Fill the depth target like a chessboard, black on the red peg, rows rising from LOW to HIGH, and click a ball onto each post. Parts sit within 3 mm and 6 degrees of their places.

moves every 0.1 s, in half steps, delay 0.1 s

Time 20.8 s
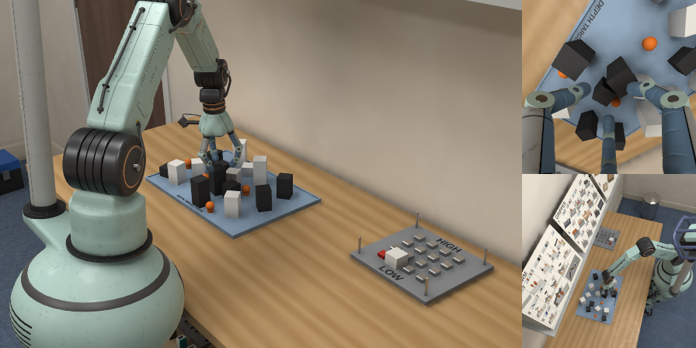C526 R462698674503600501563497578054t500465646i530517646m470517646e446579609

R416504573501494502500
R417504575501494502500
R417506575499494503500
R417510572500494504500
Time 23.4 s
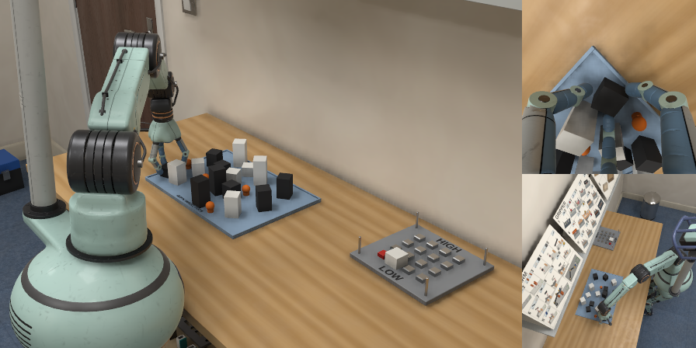C526 R425717705500600501557499582043t500471646i526514646m474515646e427611629

Rt500504501i499500501m500500501
Rt500506499i492496498m507496498
Rt500512496i484491494m516491494
Rt500514493i479488489m521488489
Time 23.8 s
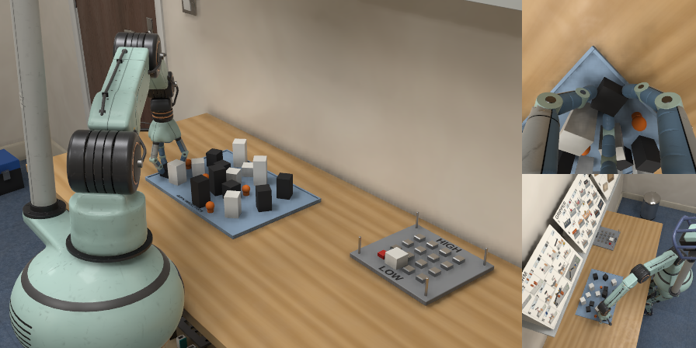C526 R425717705500600501557499582037t500475646i524513646m476513646e427611629

Ri480490490m520490490
R500488500
R500468500
R502442499
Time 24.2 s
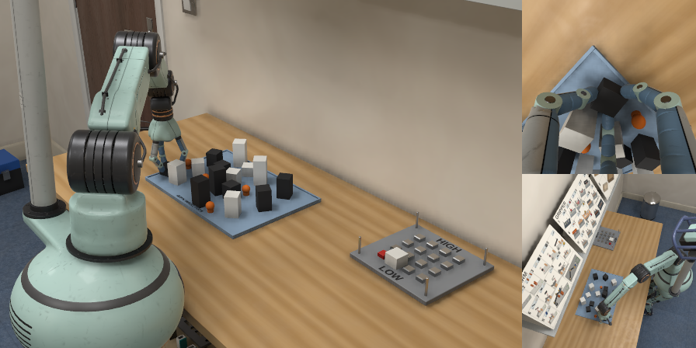C526 R425714705500600501557499582036t500476645i524512645m476512645e427609628

R506414495
R520406481498508501500
R542418464498522501500
R565442446498532501500
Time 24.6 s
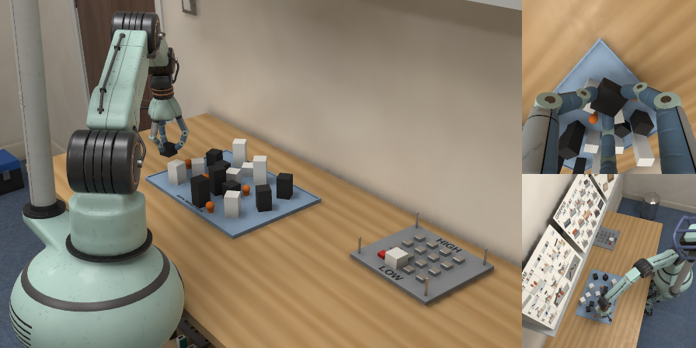C526 R430696701500600501563499578036t500476645i523512645m476512645e430595622

R577462435500534500500
R583480430500534500500
R585494429497534499500
R587500428497536499500
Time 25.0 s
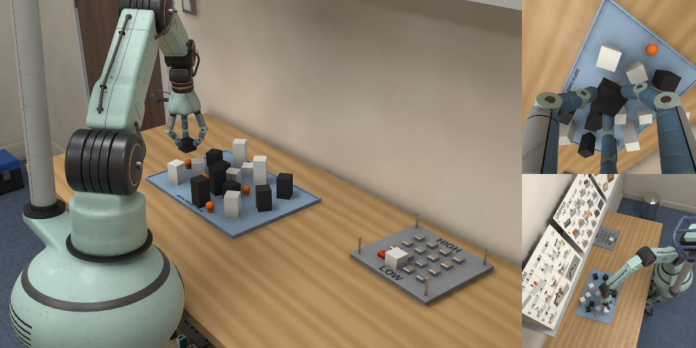C526 R448690686500600501581499559036t500476645i523512645m476512645e439581613

R583504430498534501500
R583506430498534501500
R585506429499534498500
R585506429499534498500
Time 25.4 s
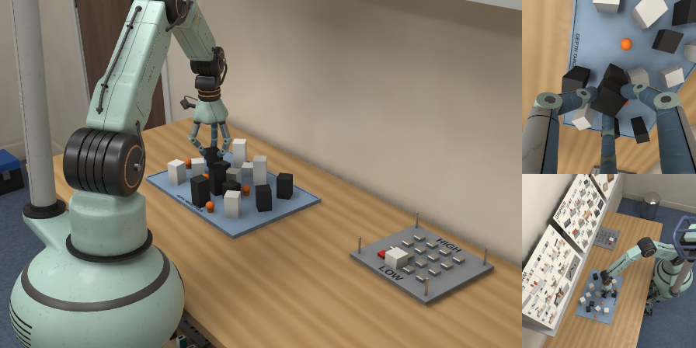C526 R467692671500600501593500536036t500476645i523512645m476512645e448574605

R585506429500534500500
R583508430498534501500
R583506430497534499500t500511496i480492491m520492491
R583506430499532498500
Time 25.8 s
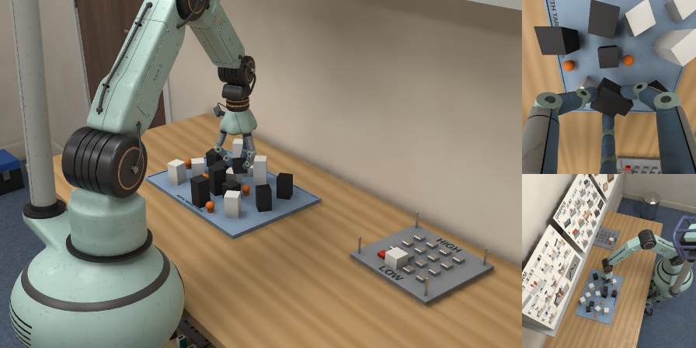C526 R485693655500600501599500510036t500476645i523512645m476512645e458571597

R585506429500534500500
R585506429500534500500
R585506429497534499500
R583506430497534499500
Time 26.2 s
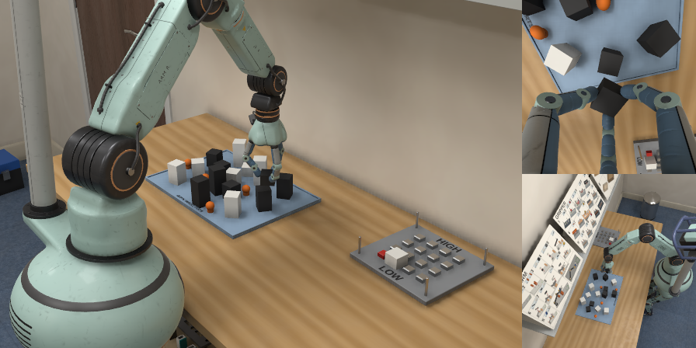C526 R504694639499600501599501484036t500476645i523512645m476513645e467570590

R583508430499534498500
R585508429499534498500
R583506430500534500500
R583506430500534500500
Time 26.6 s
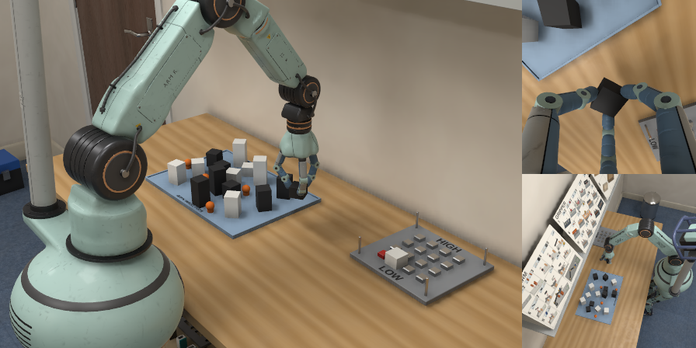C526 R523696623499600501591501459036t500476645i523512645m476513645e477572582

R585506429499532498500
R585508429497532499500
R584506431497534499500
R585510429500536500500
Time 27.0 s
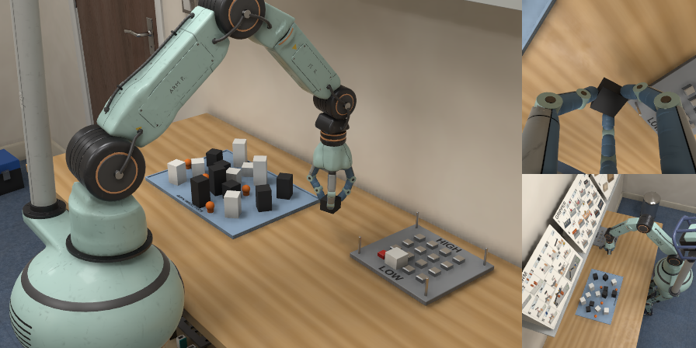C526 R542698608499600500578501437036t500476645i523512645m476513645e486577575

R583512430500534500500
R582514431499530498500
R578516437499526498500
R562514449499518498500
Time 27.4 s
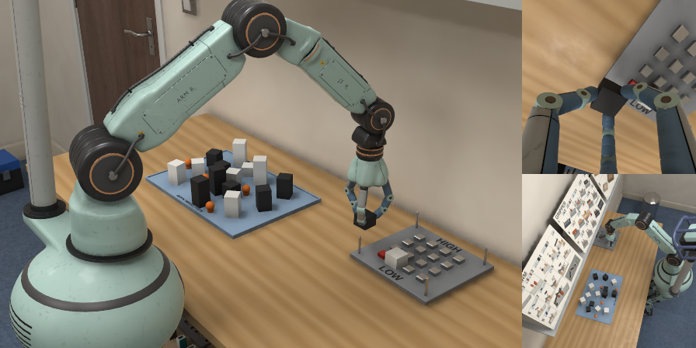C526 R560700593499600501561501421036t500476645i523512645m476513645e496584568

R544512463499510498500
R523506480
R508502494
hold
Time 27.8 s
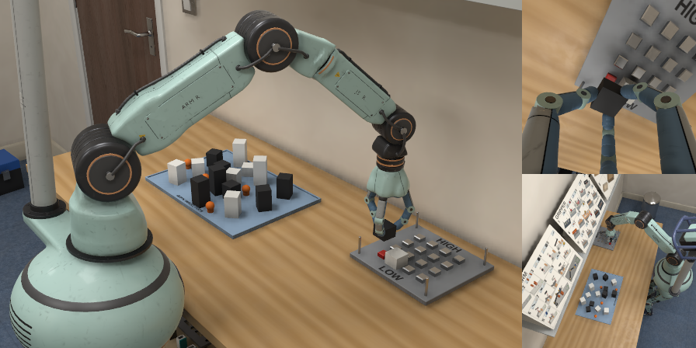C526 R566702587499600501558501418036t500476645i523512645m476513645e500588565

Ri479493491m521492491
hold
R500510500
R500526500498500496500
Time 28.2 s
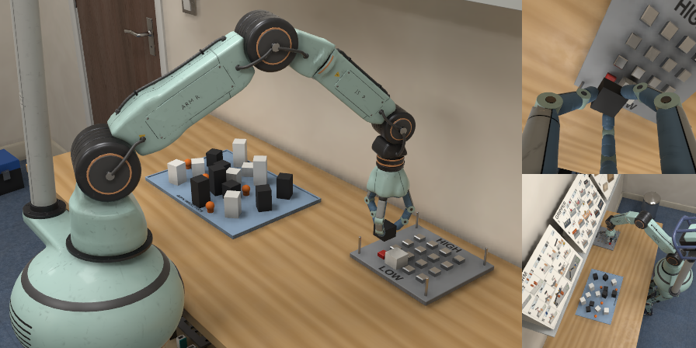C526 R566703587500600501558501418036t500476645i523513645m476513645e500588565

R500540500
R500546500497500499500
R500542500
R500532500
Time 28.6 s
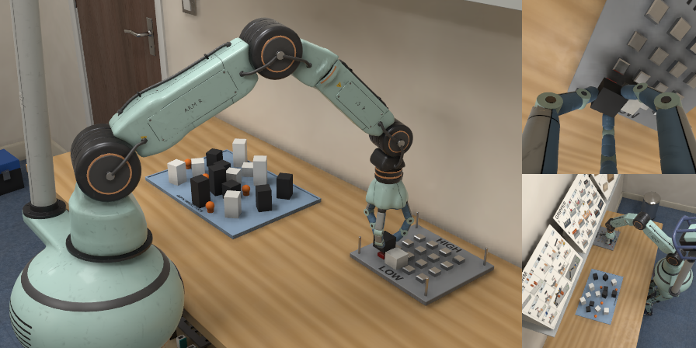C526 R566712587501600499558499418036t500476645i523513645m476513645e502593567

R500520500
R498516501
R500512500
hold
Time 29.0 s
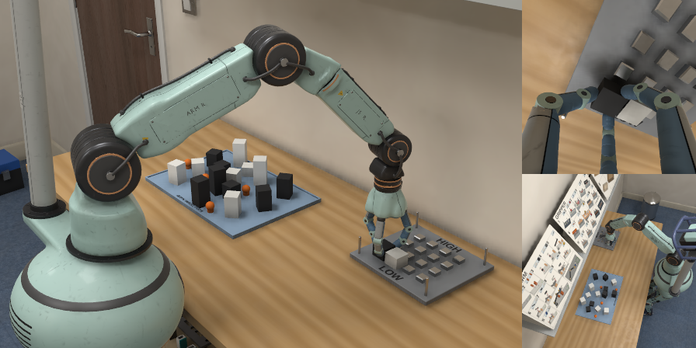C526 R566716587501600499558498418036t500476645i523513645m476513646e504596567

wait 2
Rt500508497i484494493m517494493
Rt500503499i494498498m506498498
Rt500499500i501500500m499500500
Rt500497500i502501500m497501500
Rt500497500i502502500m498502500
hold
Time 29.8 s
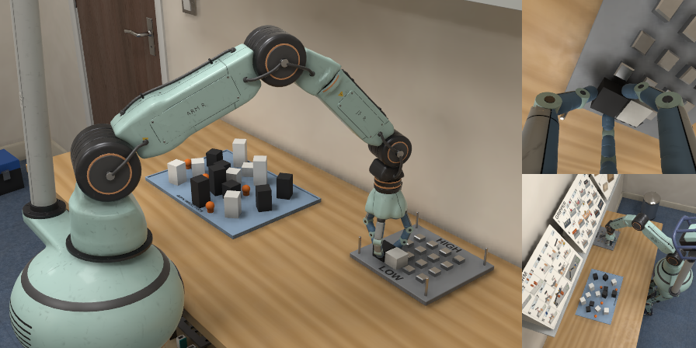C526 R566716587501600499558498418042t500473645i526514646m473514646e504596567

Ri501501500m499501500
Rt500498500
R500498500t500494501i503502501m497502501
R498480501t500494501
R497458504500498500500i503502501
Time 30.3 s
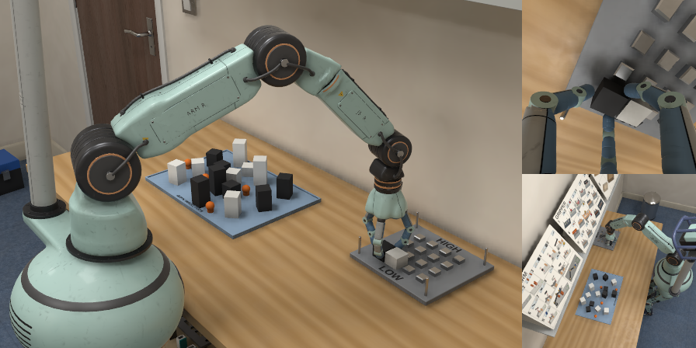C526 R566713587501600499558498418051t500467646i529516647m471516647e503595567

R492442511500490500500m499501500
R483438520500482500500t500499501i501501500
R477444529500472500500
R470460535499466503500t500499500
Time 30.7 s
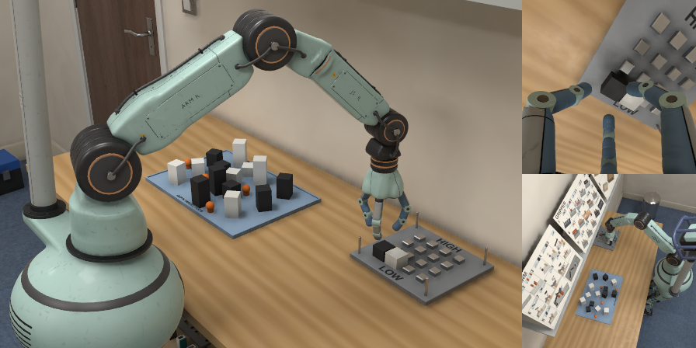C526 R563702591502600499568498427053t500466647i530517647m470517647e497586568

R467470541499462503500
R464478545501462502500
R460484546501462502500
R460488546500462500500
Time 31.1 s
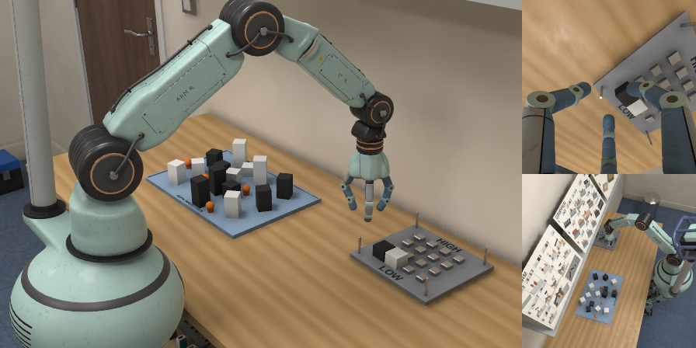C526 R555696601501600499586499449054t500465646i530517647m470517647e492581572

R461490548500462500500
R461494548501462502500
R460498549501462502500
R459500547501464502500
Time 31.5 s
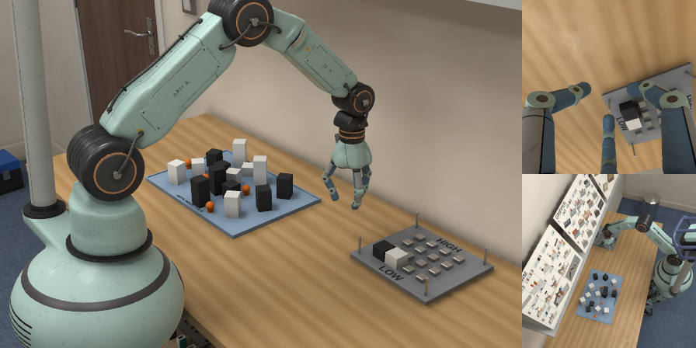C526 R546695612501600500597499477054t500465646i530517647m470517647e487578577

R460498546498464501500
R461498548500462500500
R460500549501462502500
R459502547501462502500
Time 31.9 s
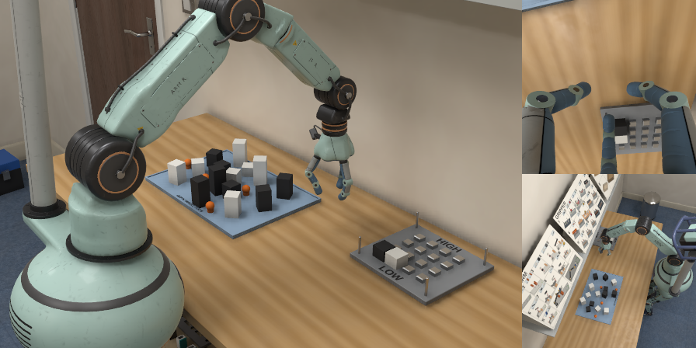C526 R537695622501600499600499505054t500465646i530517647m470517647e483577582

R460502546500462500500
R460500549500462500500
R460500549501462502500
R461500548501462502500
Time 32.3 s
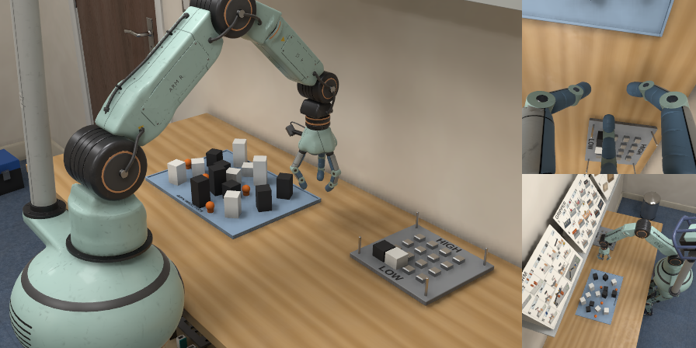C526 R528695633501600500594499534054t500465646i530517647m470517647e478577587

R461500548500462500500
R460500549500462500500
R460500549501462502500
R461500548501462502500
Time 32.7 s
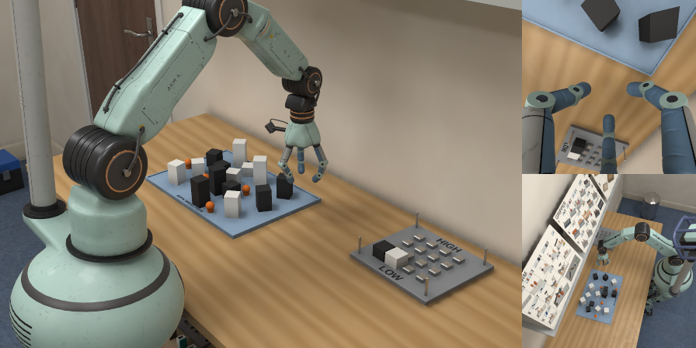C526 R519695644501600500580500560054t500465646i530517647m470517647e474578592

R461500548500462500500
R459500547500462500500
R460500549501462502500
R461500548501464502500
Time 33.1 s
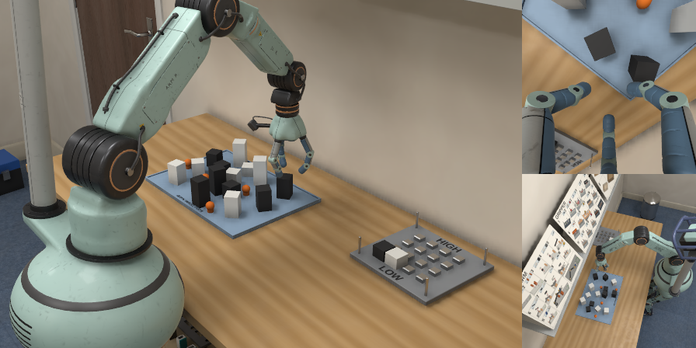C526 R510695654501600500560500580054t500465646i530517647m470517647e470580598

R460500546500464500500
R459500547500462500500
R460502549501462502500
R461502548501462502500
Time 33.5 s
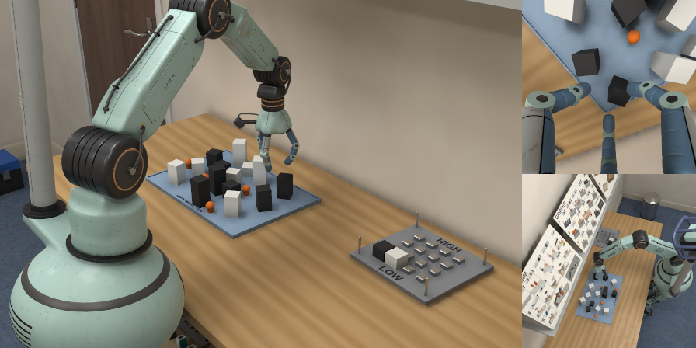C526 R501695665500600499534500594054t500465646i530517647m470517647e466583603

R461500548500462500500
R460500546500462500500
R461500548501464502500
R460500549501462502500
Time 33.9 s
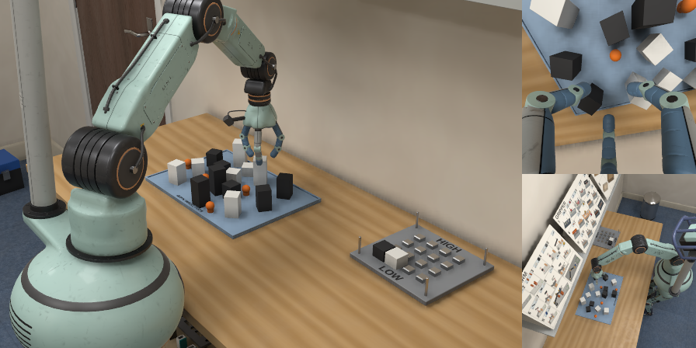C526 R493695675500600499506501600054t500465646i530517647m470517647e461587609

R460500549502462499500
R460500549502462499500
R460502546501462502500
R461502548501462502500
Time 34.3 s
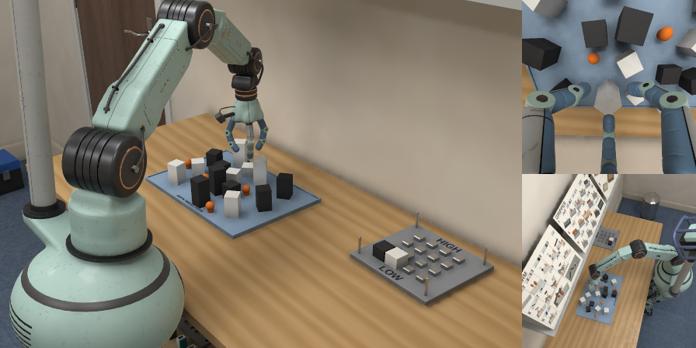C526 R484695686500600500477500597054t500465646i530517647m470517647e457592614

R460504549500462500500
R460506549500464500500
R460506549503462501500
R464508545503464501500
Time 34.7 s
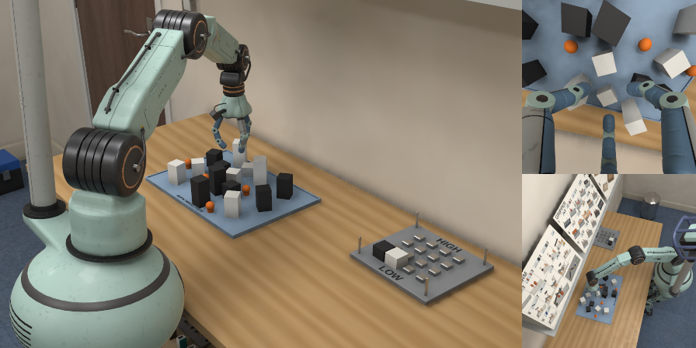C526 R475696697500600500450500587054t500465646i530517647m470517647e452599620

R479506526500480500500
R493502508500494500500
hold
hold
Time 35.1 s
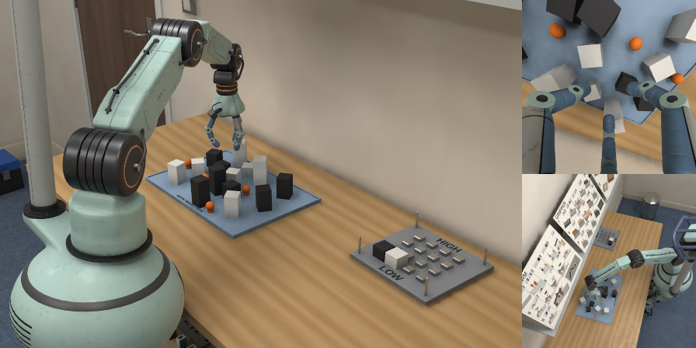C526 R472697700500600500442500581054t500465646i530517647m470517647e451603622

R484506521500488500500
R469510540500476500500
R468512538500482500500
R478508527
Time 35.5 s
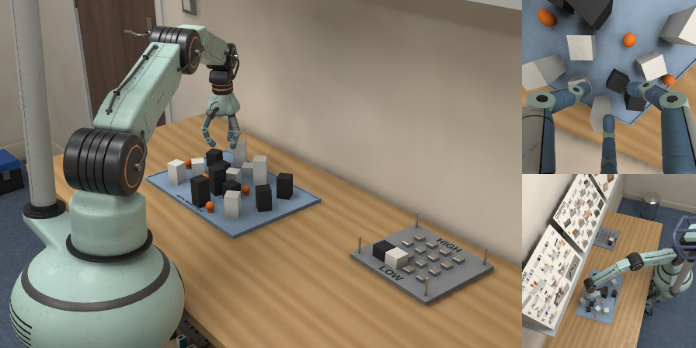C526 R467698706500600500433500574054t500465646i530517647m470517647e448610625

R489504514
hold
hold
R500500500
R500502500
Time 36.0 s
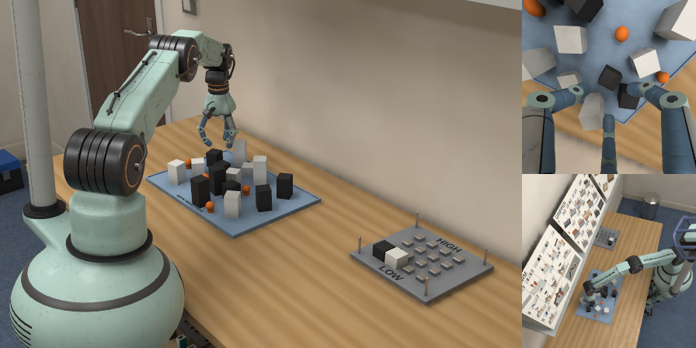C526 R465699708500600500433500574054t500465646i530517647m470517647e447613626

R498512501
R498528501502500499500
R500548500
R500562500
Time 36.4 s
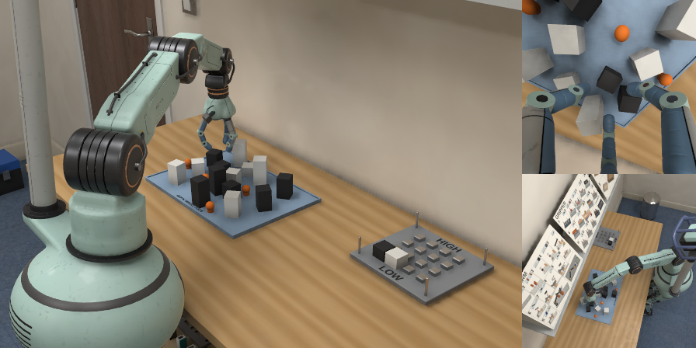C526 R465707708500600500433500574054t500465646i530517647m470517647e447615627

R500560500
R500548500
R500534500
R500524500
